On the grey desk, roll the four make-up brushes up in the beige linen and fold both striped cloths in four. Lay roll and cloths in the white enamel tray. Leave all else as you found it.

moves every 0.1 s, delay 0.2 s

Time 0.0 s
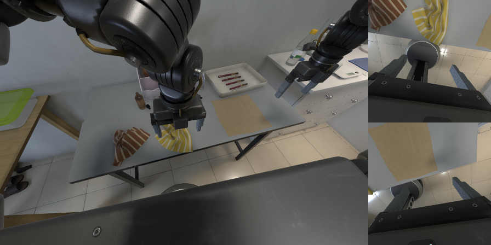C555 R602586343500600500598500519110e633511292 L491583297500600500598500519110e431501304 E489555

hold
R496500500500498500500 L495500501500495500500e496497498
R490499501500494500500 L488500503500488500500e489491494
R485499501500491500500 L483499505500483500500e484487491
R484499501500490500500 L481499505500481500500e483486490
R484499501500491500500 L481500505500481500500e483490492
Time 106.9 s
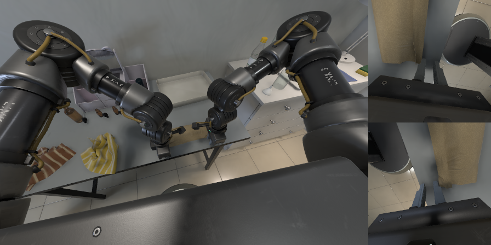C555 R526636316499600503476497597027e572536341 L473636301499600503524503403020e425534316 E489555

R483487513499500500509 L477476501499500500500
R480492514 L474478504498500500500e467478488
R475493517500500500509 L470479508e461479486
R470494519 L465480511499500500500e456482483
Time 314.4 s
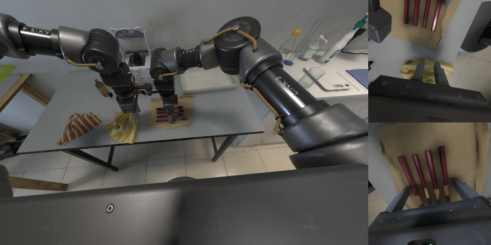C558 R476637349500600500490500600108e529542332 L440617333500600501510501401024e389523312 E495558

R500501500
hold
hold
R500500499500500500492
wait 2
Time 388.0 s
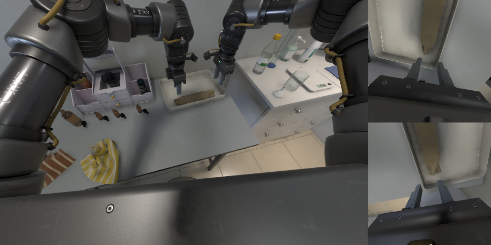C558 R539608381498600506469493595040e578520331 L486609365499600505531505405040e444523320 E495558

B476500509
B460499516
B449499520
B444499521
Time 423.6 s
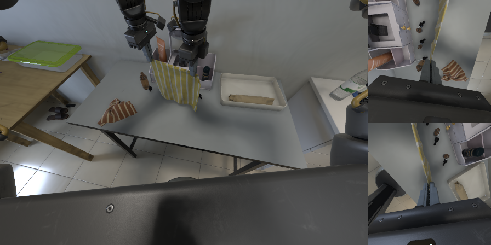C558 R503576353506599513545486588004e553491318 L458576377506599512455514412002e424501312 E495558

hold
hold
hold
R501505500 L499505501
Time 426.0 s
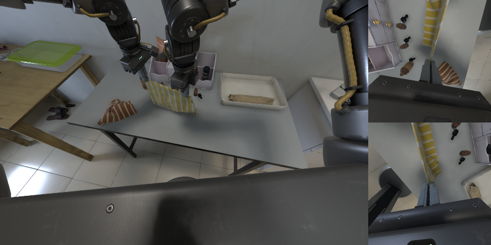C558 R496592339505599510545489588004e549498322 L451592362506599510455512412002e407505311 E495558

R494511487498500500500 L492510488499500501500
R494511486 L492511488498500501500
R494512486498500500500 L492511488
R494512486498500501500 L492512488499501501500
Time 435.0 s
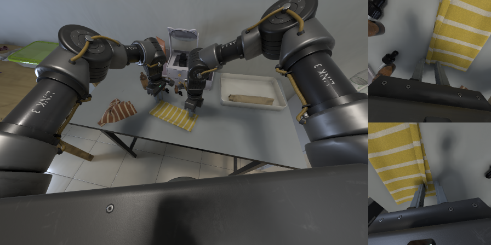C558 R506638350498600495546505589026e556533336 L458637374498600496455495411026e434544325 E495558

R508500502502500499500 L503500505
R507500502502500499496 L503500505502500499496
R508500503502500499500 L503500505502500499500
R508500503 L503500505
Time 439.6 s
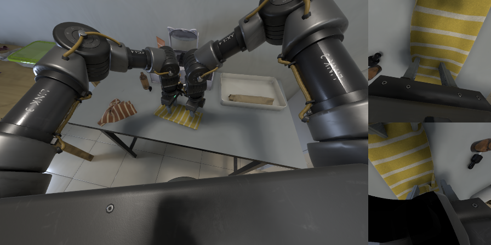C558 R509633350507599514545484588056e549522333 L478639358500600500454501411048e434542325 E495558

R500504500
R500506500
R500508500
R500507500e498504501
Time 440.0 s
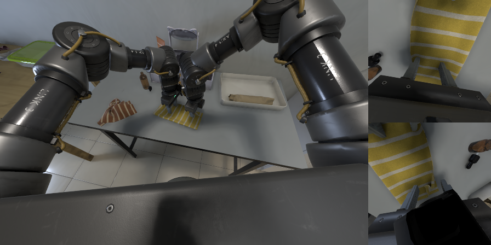C558 R509633350510598519545479587056e545521332 L478638358500600500454501411048e434542325 E495558

R500505500e497501500
R501503501
R502502501500500500494
R504501502
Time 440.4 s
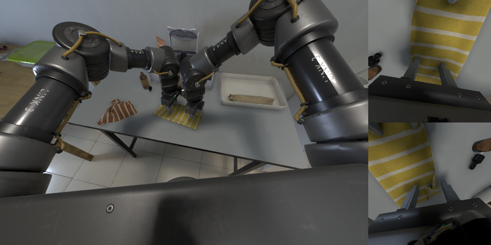C558 R509636350510598519545479587056e544523333 L478639358500600500454500411048e433542325 E495558

R506500503e511505503
R507500504e515507504
R509500504500500500494e514505503
R508500504e513506503
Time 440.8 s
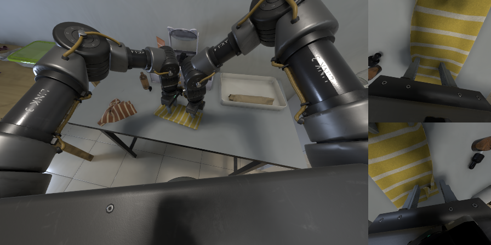C558 R511636351510598519545479587050e546524333 L478639358500600500454501411048e434542325 E495558

R508500504e514507503
R508501504e512505502
R508501504499500501494e513506502
R508501504e514506502
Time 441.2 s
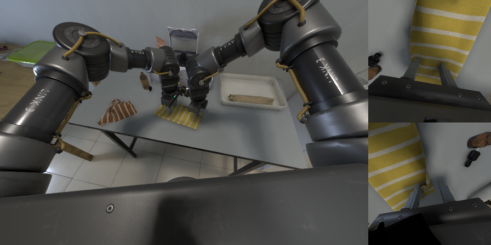C558 R514637353510598519545479587044e552527335 L478639358500600500454501411048e434542325 E495558

R508501504e514507502
R507501503499500500500e513508502
R507501503e512506501
R507501504e511505501
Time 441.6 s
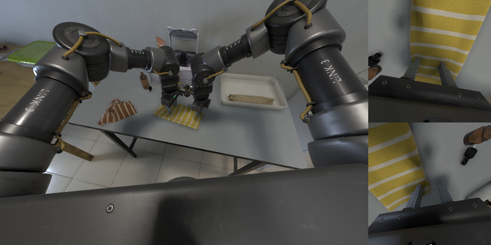C558 R517637354509598518545480587038e557529335 L478639358500600500454501411048e433542325 E495558

R508500504499500501490e510502500
R508500504e510502500
R507501503e510504500
R506499503498500501500e511508501
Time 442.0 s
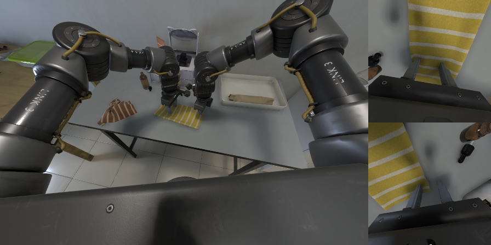C558 R520637356508598516545482587038e562531336 L478639358500600500454500411048e434542325 E495558

R505498503497500501500e514506500
R505497503497500501500
R505496503498500501500
R504493504498500502500
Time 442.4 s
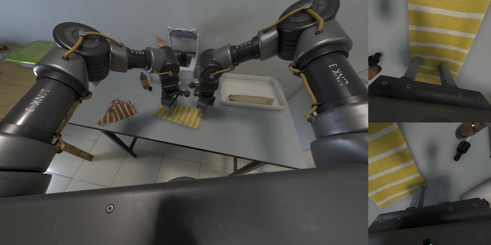C558 R523637357507599514545485588028e567534336 L478639358500600500454500411048e434542325 E495558

R504494503497500502500
R503495503
R501498501
hold
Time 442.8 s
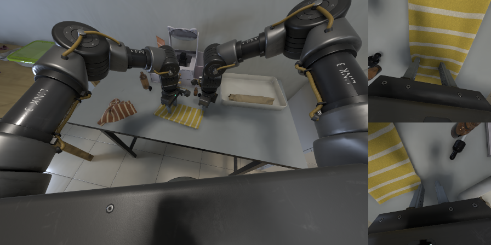C558 R525634358505599510545489588028e570532335 L478638358500600500454501411048e433542325 E495558

hold
hold
hold
R500501501
hold
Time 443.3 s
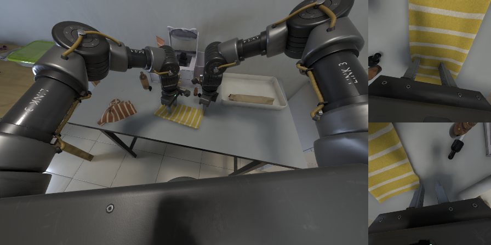C558 R525634358505599510545489588028e570532335 L478638358500600500454501411048e433542325 E495558

hold
hold
R499496498499500500500 L500496500
R498492497498500501505 L500491499
R498490497498500501500 L499487499
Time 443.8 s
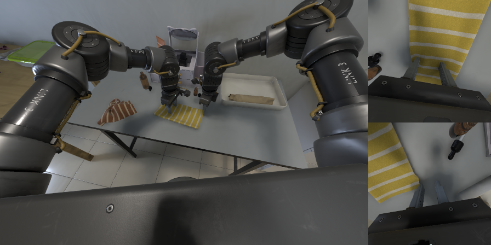C558 R525634359505599510545489588028e570532335 L478638358500600500454500411048e433542325 E495558

R497490497498500501500 L499487499
R496491497498500501500 L500488499
R496493497497499501506 L499490499500499500500
R496495497498494501500 L498492498500494500500
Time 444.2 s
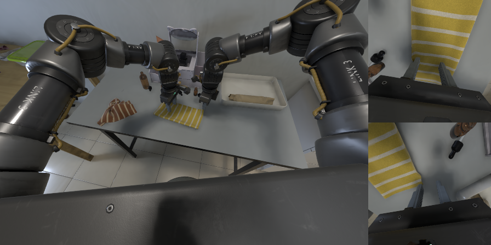C558 R524630357503600507545492589033e571530335 L478633358500600500454500411048e433539325 E495558

R495496497498488501500 L497493496500488500500
R494496497499484501500 L497493492500484500500
R494496498499483500505 L495493489500483500500e489496500
R493496498499483500500 L494493486500483500500e484494499
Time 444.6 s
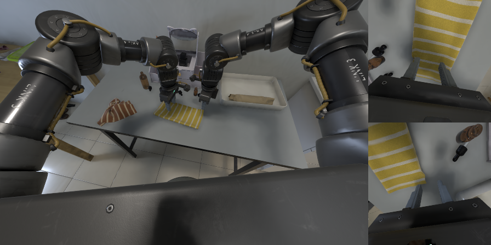C558 R522628356501600504536496593039e571529334 L477630357500600500464500407048e431537324 E495558

R493496498499483500500 L493494485500483499500
R492497498499484500500 L493495483500484499500
R491496499499484501505 L492494484500484500500e484493498
R491498498499484501500 L492495483500484500500
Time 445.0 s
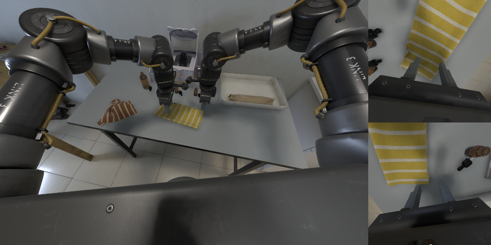C558 R519627355500600503512497599044e569527334 L475628351501600501488501401048e425536324 E495558

R491498498499483501500 L493495484500484500500
R491498499499483500500e489494499 L494496485499483500500e489496499
R490498501499484500505 L494497487499483499506e493489497
R490499501499484500500 L495498490500484499500
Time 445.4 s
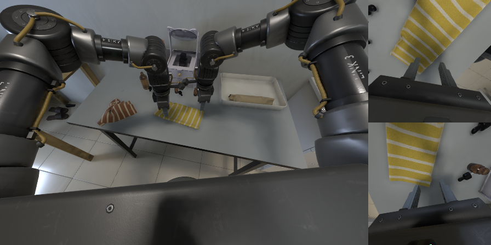C558 R515626355499600501489499599049e567526334 L472626344501600501511501401048e419534323 E495558

R490499501499484500500 L497499492500484500500
R490499502499483501500 L499499495500483500500
R489500503499483501500 L501500497500483499500
R489500503499484501500 L502500497500484499500
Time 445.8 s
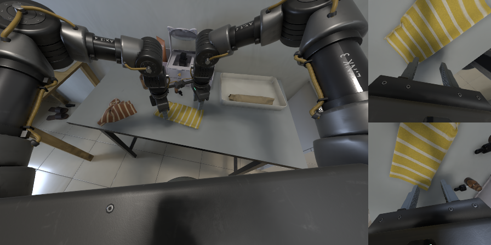C558 R511625355499600500467500594054e562524334 L470625341501600501533501406054e416532322 E495558

R488500503500484500500 L503501497500484500500
R488500504500483500500 L504500497501483500500
R488500504500483501500 L506500496501483499500
R487500504499483501500 L507500496501484499500e505495500
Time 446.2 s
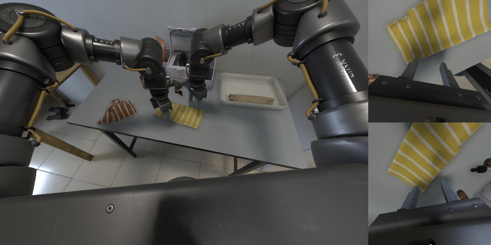C558 R507625357498600498445500584054e557524334 L471625339502600502555500416054e415533323 E495558

R486501505499483501500 L508501496500483499500e509491500
R485501505500484500500 L508500497500483500500e510492500
R485501506500484500500 L509501496500483500500
R484501506500483501500e483507500 L510501496501484499500
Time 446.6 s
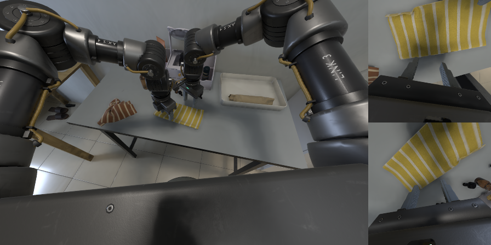C558 R501626359498600497427501568054e551524334 L474626338502600503573500432054e417533323 E495558

R484501507500483501500 L511501496501484499500
R484502507500483501500 L511502497500483499500
R484502507500484500500 L511503497500484500500
R490501505500490500500e488506499 L507501498500490500500
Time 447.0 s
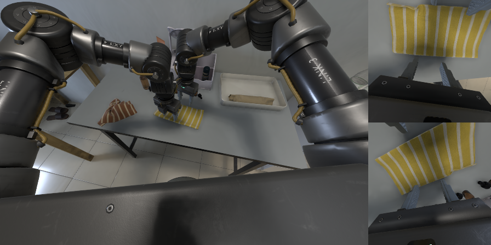C558 R495626361498600496413500549054e544526333 L478626336502600505587500451054e421533323 E495558

hold
R500500500
hold
hold
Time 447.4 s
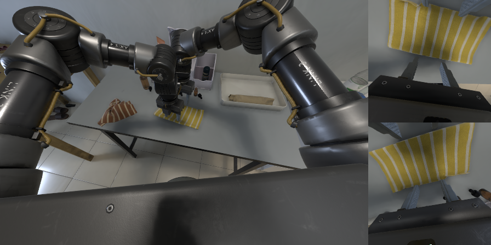C558 R492627363498600495408500538054e539528333 L481627336502600505592500461054e424535324 E495558

hold
hold
Le502493499
Le504487498
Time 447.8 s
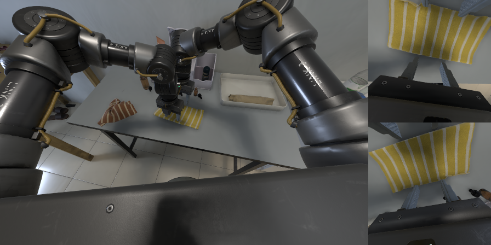C558 R491627362498600496408500538054e539528333 L480627336502600505592500461054e424535324 E495558

L501501500e507482497
R500504498 L502505501e506492499
R500510497 L504509502e507503501
R500514496 L505513503e506509502
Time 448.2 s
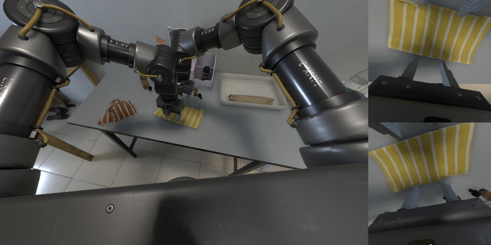C558 R491627363498600496408500538054e539528333 L481627336502600505592500461054e425530323 E495558

R500514497 L504514503
R500512497 L503512503
R500510498 L503510501
R500510498 L502510500
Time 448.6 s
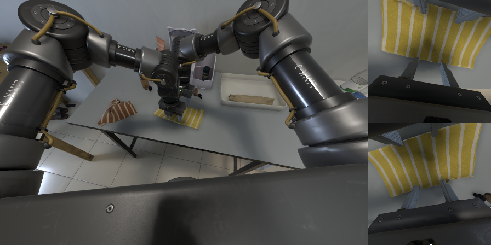C558 R492632361498600495408500538054e539531333 L482632337502600504592500461054e428533324 E495558

R500510500 L500509501
R500509500 L500509501
R500508500 L500508500
R500507500e502511502 L500508499
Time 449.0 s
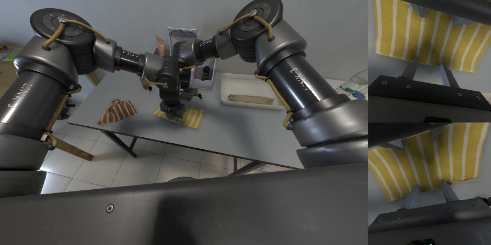C558 R492636361498600495408500538054e538534334 L483636338502600505592500461054e429536324 E495558

R500507500e502512502 L500507499
R500505500 L500505500e497509501
Le497507501
hold
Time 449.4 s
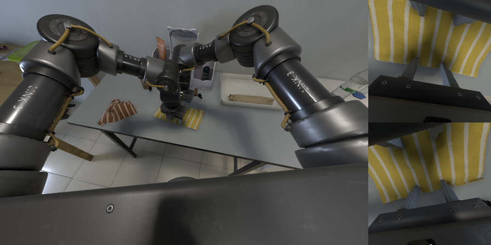C558 R491639361498600495408500538054e539538334 L483639337502600505592500461054e430539325 E495558

hold
hold
hold
R500502500499500500495 L500501500500500500495
hold
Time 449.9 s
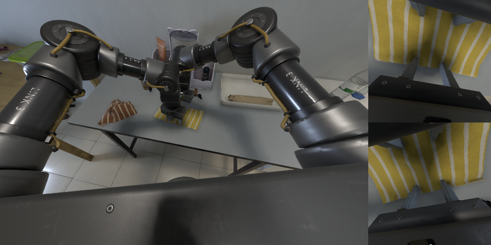C558 R491639361498600496408500538054e538538335 L483640338502600505592500461054e429541325 E495558

L500501500500500500494
hold
hold
hold
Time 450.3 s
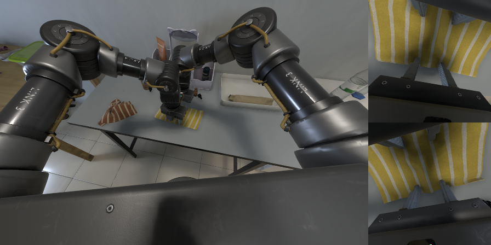C558 R491639361498600495408500539049e538539335 L483639337502600505592500461048e429541325 E495558

R500502500500500500495 L499501500500500500496
hold
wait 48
R500502500500500500494 L500501501500499501494
hold
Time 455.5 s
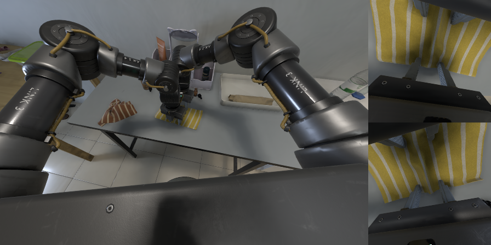C558 R491639361498600495408500539045e538539335 L483639337502600505592500461044e428541325 E495558

L500501500500500500500
hold
hold
hold
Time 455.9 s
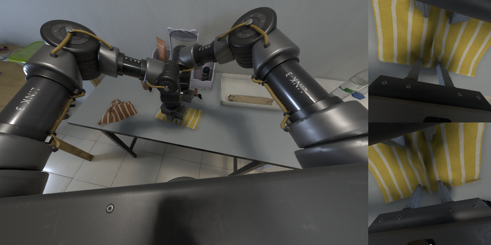C558 R491639361498600495408500539039e538539335 L483639337502600505592500461039e429541325 E495558

R500502499500500500495 L499501500500500500496
hold
R500502500
hold
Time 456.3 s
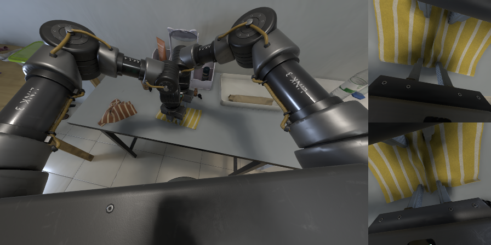C558 R491639361498600495408500539034e538539335 L483639337502600505592500461035e428541325 E495558

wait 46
R500502500500500500496 L500502501500500501494
hold
R500502500500500500496
hold
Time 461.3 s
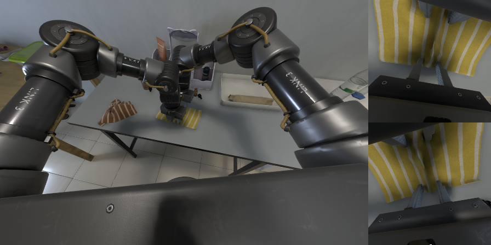C558 R492639361498600495408500539034e538539335 L483639337502600505592500461035e429541325 E495558

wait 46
R500502500500500500494 L499501500500500500495
hold
hold
hold
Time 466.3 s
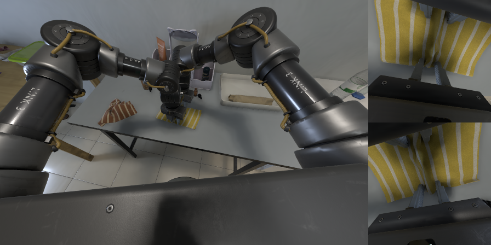C558 R491639361498600496408500539030e538539335 L483639337502600505592500461029e429541325 E495558

hold
hold
R500502499499500501495 L500501501500500500495
hold
R500502500500500500500
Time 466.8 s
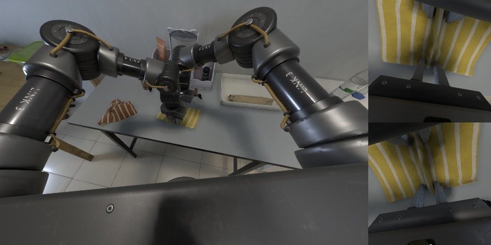C558 R491639361499600496408500539024e538538335 L483639337502600505592500461024e429541325 E495558

L499502500
R500502500500500500495 L499502500500499500495
hold
hold
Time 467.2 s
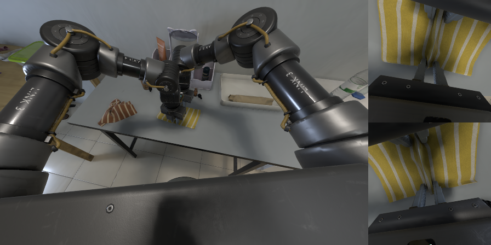C558 R491639361498600496408500539019e538539335 L483639338502600505592500461020e429541325 E495558

hold
R500502500500500500495 L500501500500500501495
hold
L500502501500500500497
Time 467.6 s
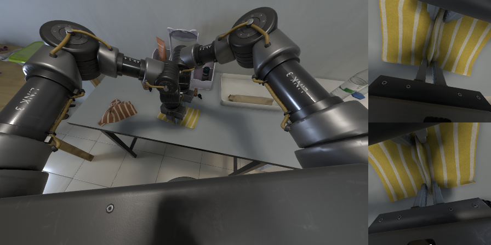C558 R492639361498600495408500539010e539539335 L483639338502600505592500462011e428541325 E495558

hold
R500502500500500500497 L499502500500500500497
hold
L499502500500500500504
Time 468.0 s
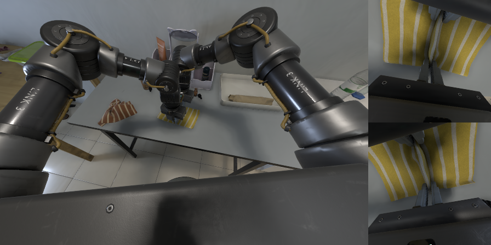C558 R492639361498600496408500539008e539539335 L483639338502600505592500462004e429541325 E495558

hold
hold
R500500500 L500500500
hold
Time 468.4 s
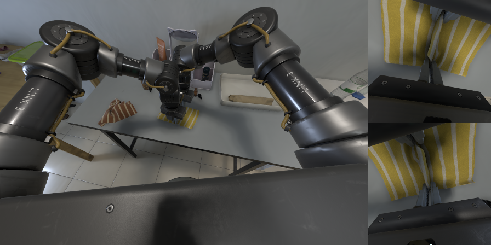C558 R492639361498600496408500539008e539538335 L483639338502600505592500462006e428541325 E495558

hold
R500501500
hold
L500501500500500500495
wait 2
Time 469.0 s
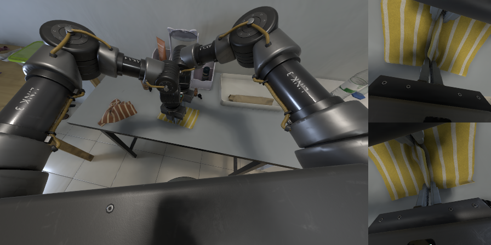C558 R492639361498600496408500539007e539538335 L483639337502600505592500462006e429541325 E495558

hold
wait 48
R500500500501500501504
R500500500501500503508
R501500501501500504500
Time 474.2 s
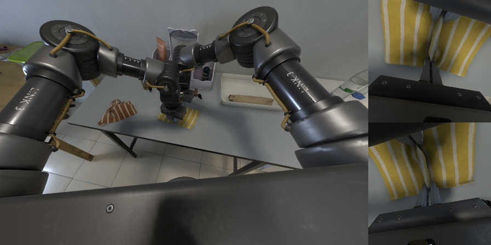C558 R492639361498600496408500539007e539538335 L483639337502600505592500462003e428541325 E495558

R501500501501500504500
R500499500503500507500
R500499500505501512500
R501498500506501515500
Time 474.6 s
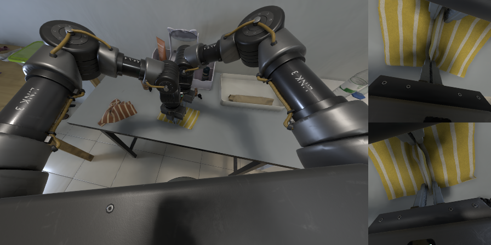C558 R492639361494600497408495539015e543538335 L483639337502600505592500462003e428541325 E495558

R501498500506501515500
R500499500506501515500
R499498500506501514500
R500499500504500509500
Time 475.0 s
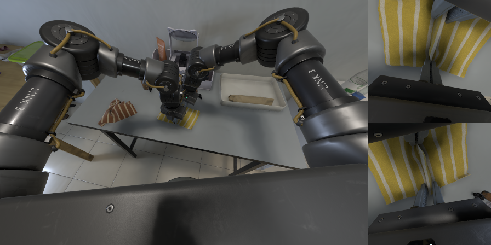C558 R492638361476597505411476539015e558539337 L483639337502600505592500462003e428541325 E495558

hold
hold
R499501500500500500495
hold
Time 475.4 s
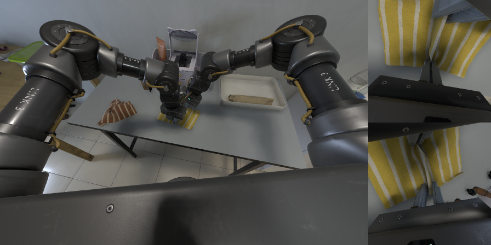C558 R492638361463592510415462537015e568542337 L483639337502600505592500462003e428541325 E495558

hold
hold
R500500500499500500497
R500501500
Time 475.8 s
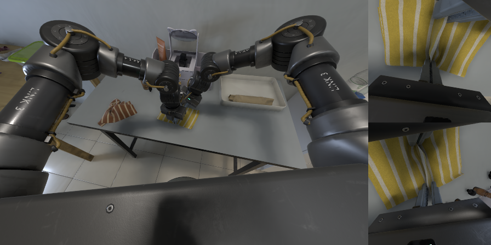C558 R492638361463592510415462537010e568542337 L483639337502600505592500462003e428541325 E495558

R500501500500500500500
hold
hold
hold
